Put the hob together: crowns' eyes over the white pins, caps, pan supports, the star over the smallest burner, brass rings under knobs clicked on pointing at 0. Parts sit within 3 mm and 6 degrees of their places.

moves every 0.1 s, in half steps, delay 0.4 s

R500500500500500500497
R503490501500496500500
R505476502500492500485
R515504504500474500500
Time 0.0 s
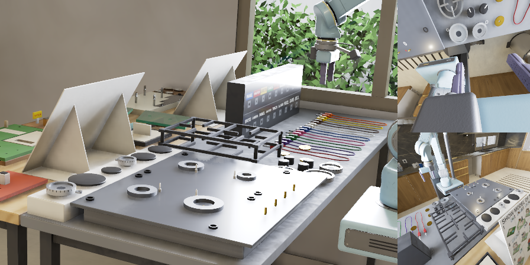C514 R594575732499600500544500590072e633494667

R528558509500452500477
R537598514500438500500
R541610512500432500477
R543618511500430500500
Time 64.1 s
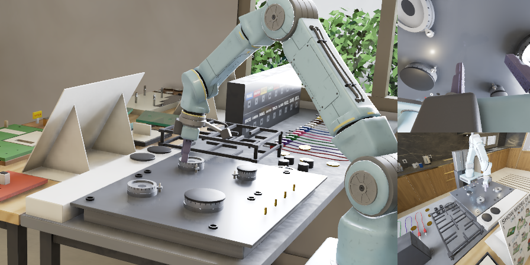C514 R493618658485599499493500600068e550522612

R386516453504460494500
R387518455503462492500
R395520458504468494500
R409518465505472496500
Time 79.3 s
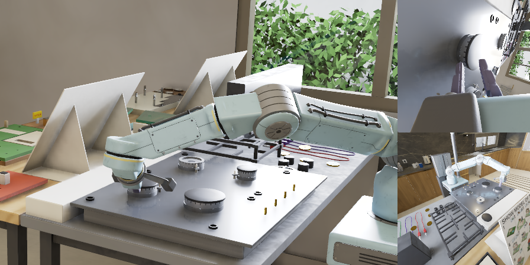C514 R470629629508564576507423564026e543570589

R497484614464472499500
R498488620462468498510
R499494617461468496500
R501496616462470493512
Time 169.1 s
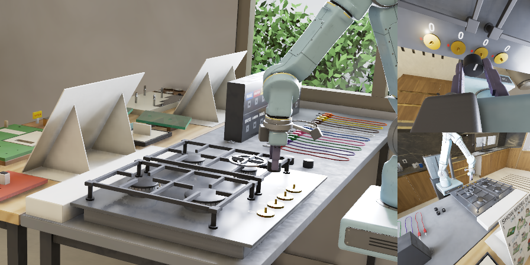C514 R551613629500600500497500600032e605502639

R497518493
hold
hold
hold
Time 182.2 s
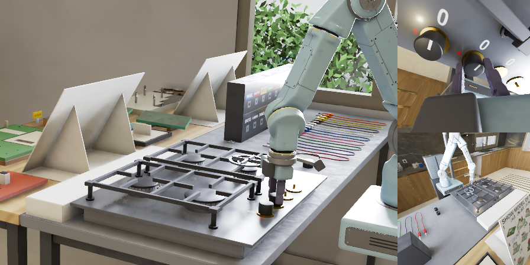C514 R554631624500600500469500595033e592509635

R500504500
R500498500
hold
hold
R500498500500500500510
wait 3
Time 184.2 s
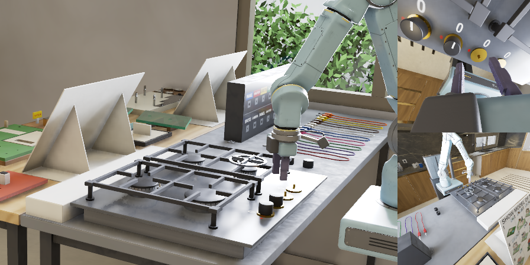C514 R558619637500600500477500597043e603502643

R525500630502522499500
R530502627502522499500
R534502621500522500500
R541500622500522500500
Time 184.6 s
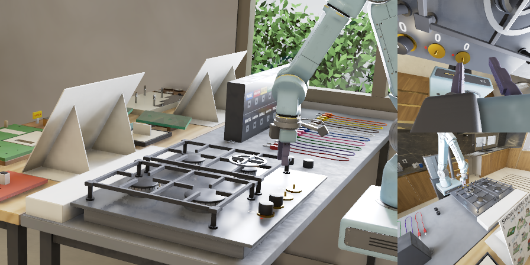C514 R562618665500600499493501600043e606500655

R547500621502522499500
R550500618502522499500
R552502617500522500500e497512552
R550508618500520500500
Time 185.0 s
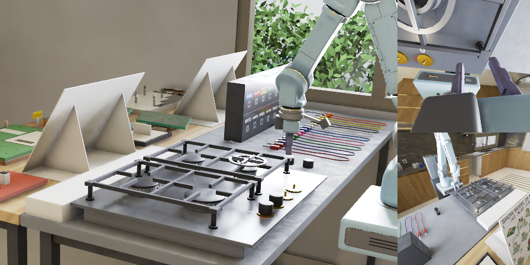C514 R568618693500600499510501599043e607500666

R547518617502520499500
R542534615502518499500
R538546610500518500500
R532552602500516500500
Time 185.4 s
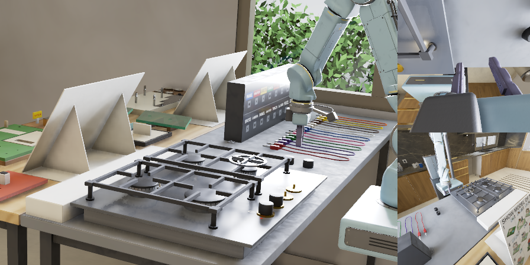C514 R579618719500600499527501596043e608502678

R526550585503512501500
R515546557503508501500
R506536528
R502520508
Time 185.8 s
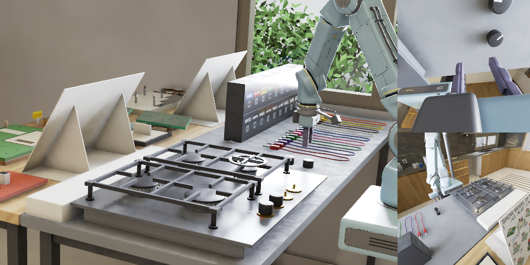C514 R588626744500600499540501592043e604509695

hold
R499500498
hold
hold
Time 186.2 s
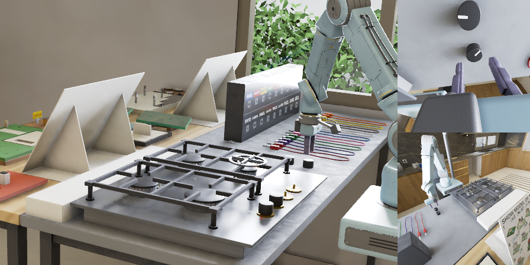C514 R591635754500600500544500590043e603517708

hold
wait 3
R501514502
R502528504
R502532504
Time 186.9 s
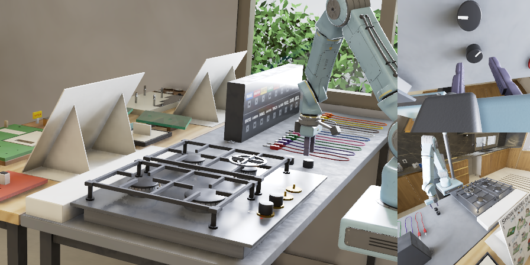C514 R591636754500600500544500590043e603518709

R501530502
R500524500
R500520500500500500460
R501512502500500500460
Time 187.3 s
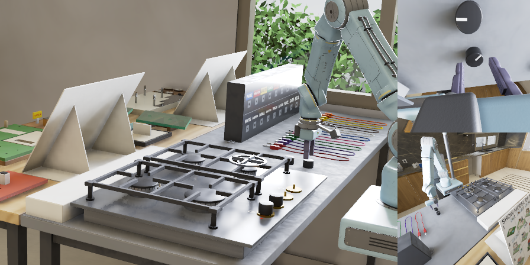C514 R591639755500600500544500590043e602520711

R502504504500500500460
R502500504500500500464
hold
hold
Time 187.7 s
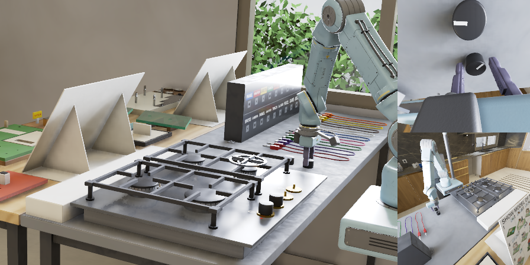C514 R591644755500600500544500590041e601523715

hold
hold
hold
R500474496
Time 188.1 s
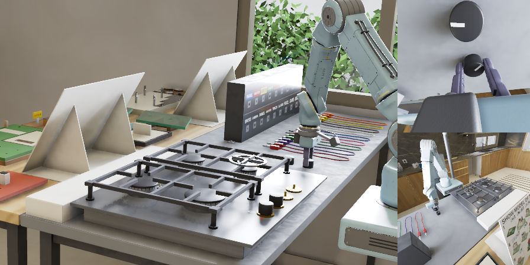C514 R591645755500600500544500590033e601523715

R498446486500498500500
R488430455500490500500
R478424424499482498500
R475422408499480498500
R473422402500478500500
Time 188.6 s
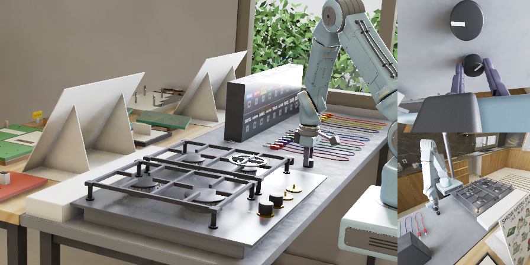C514 R591643755500600500544500590032e602522714

R467432394498476501500
R460446390498474501500
R452462386499472498500
R446476382499470498500
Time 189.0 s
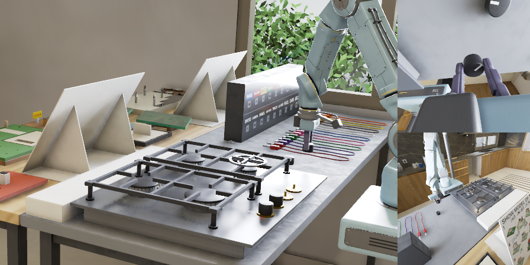C514 R588626741500600500534500594032e605509696

R443490381498470501500
R445498380498470501500
R449500380500472500500
R451502375500472500500
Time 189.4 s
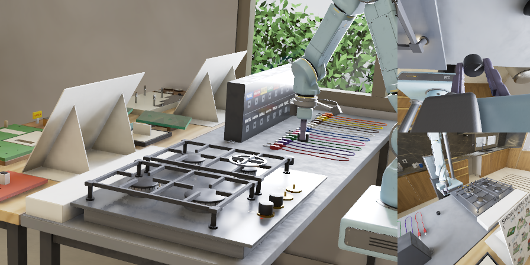C514 R580614717500600501515499599032e612500677

R457500372498472501500
R463500376498474501500
R468504374500474500500e485502454
R479508373500476500500e483504453
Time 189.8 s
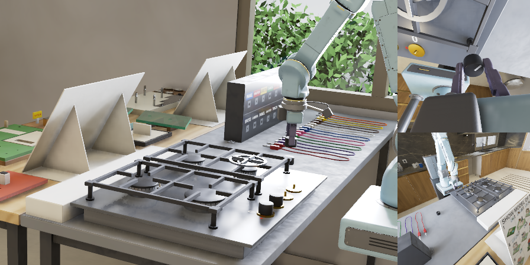C514 R568613691500600500493500600032e613498666

R498514382498478501500e490504459
R514520401498484501500
R516526433500490500500
R508528465
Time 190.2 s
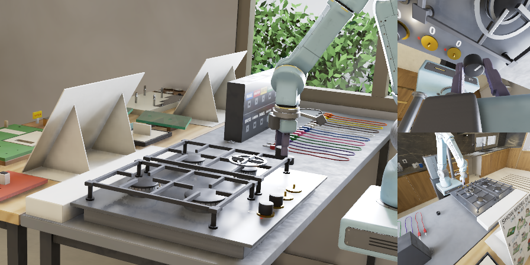C514 R560613663500600501472500596032e610498657

R504518489
hold
hold
R500500500
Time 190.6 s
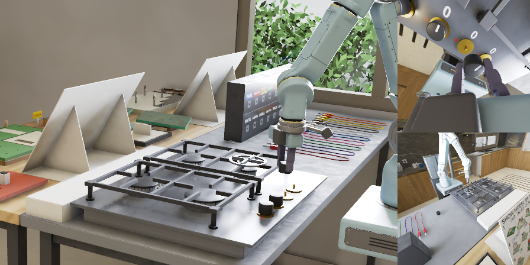C514 R562617641500600501460499592032e607499649

hold
R500500500
hold
hold
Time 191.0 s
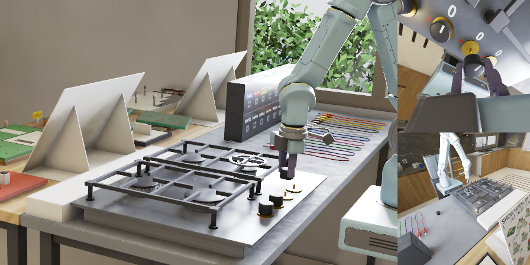C514 R562619640500600500460500592032e606500648

R500522500
R502542499
R499544498
R500534500
R502530499
R502528499
R500524500
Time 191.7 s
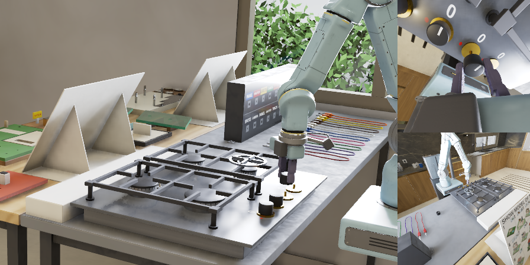C514 R562624640500600500460500592032e601502647

R500518500
R502518499
hold
hold
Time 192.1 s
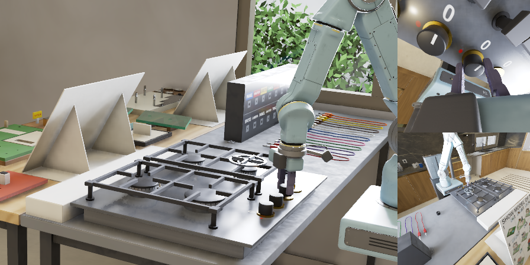C514 R562631640500600501460499592032e594506646

R500512500
R500508500
R500504500
R500498500
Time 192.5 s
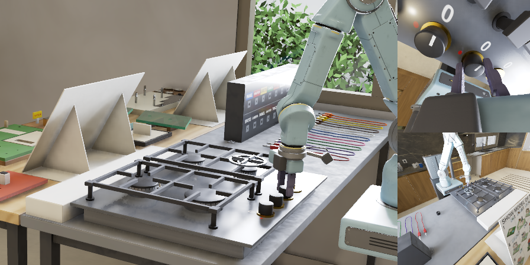C514 R562631640499600501460498592032e594506645

hold
hold
R500498500497500499510
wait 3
R500498500
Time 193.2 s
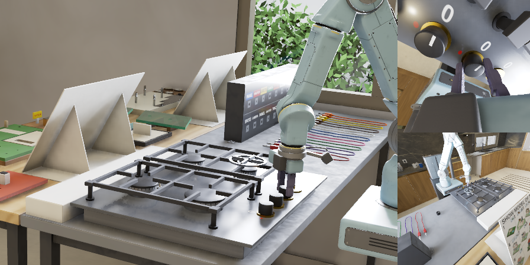C514 R562631640500600501460499592032e594506645

R501496497
R502490495
R500472500
R496454511
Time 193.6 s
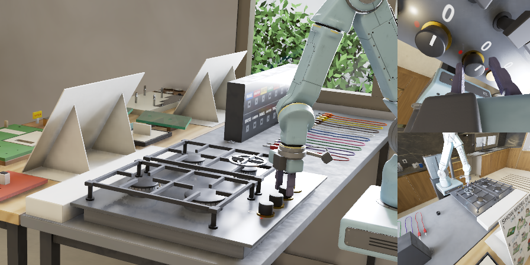C514 R562631640500600500460500592043e594506646

R487446543
R480450575
R485460602500502500500
R503474611500504500500
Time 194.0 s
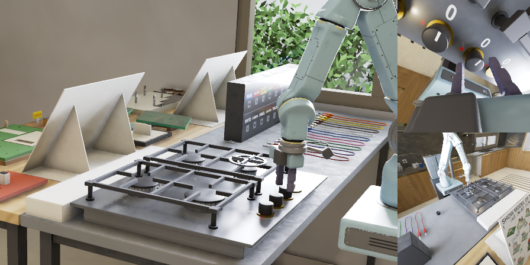C514 R562627640500600500460500592043e597504646

R518486615
R529496616500502500500
R535500618502502499500
R533500619502502499500
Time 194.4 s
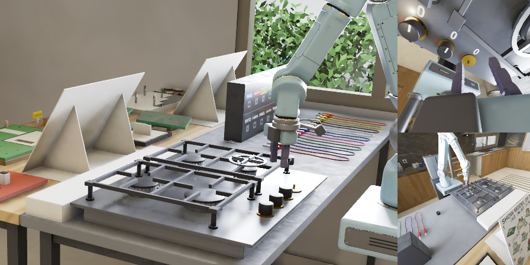C514 R559617657500600500461500592043e606500655

R531500620500502500500
R530500618500504500500
R530502618
R528502617
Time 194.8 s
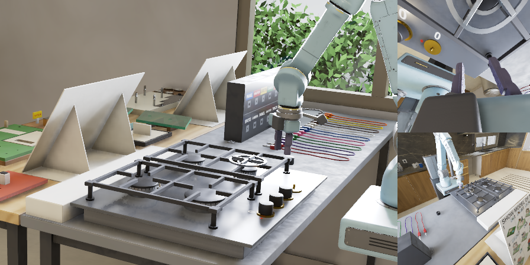C514 R565616683500600500462500593043e610499665

R525504616500502500500e489518553
R525508621
R524520619500502500500
R522532613502504499500
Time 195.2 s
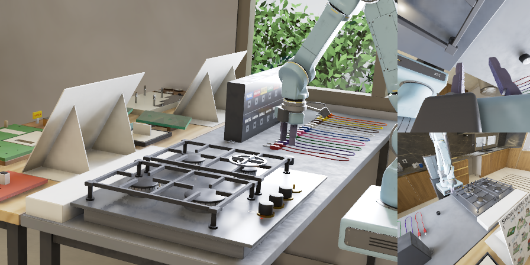C514 R572616709500600500464500593043e611500676

R520544610
R518554606500502500500
R514554593
R511550576
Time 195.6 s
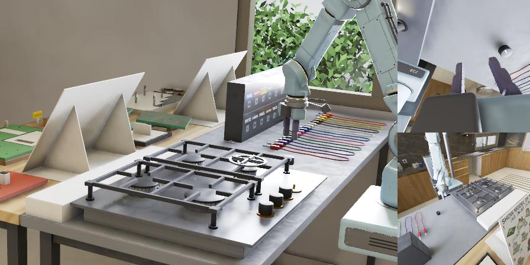C514 R577619735500600499466500594043e608505690

R506542550
R502534523
R499520507
hold
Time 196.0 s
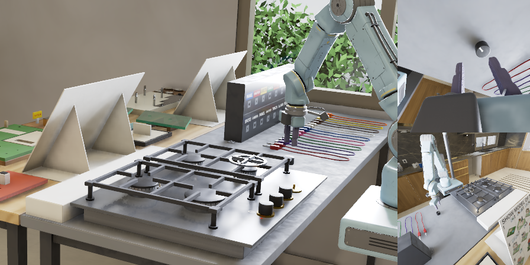C514 R580630757500600499467501594043e605516708

hold
hold
hold
hold
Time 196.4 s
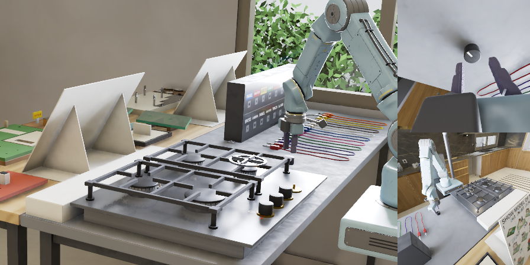C514 R581636762500600500467500594043e604522716

hold
R498514496
R497526495
R497530497500502500500
R500526500
R500524500
R500520500500500500460
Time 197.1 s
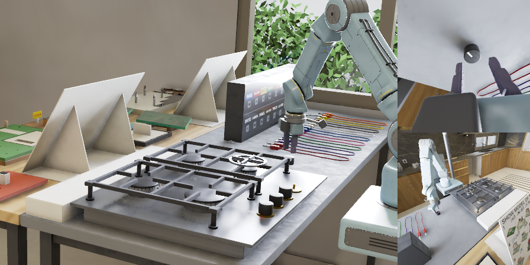C514 R581637762500600500467500594043e603523716

R498512501500500500460
R497504503500500500460
R499500503500500500464
R501500502
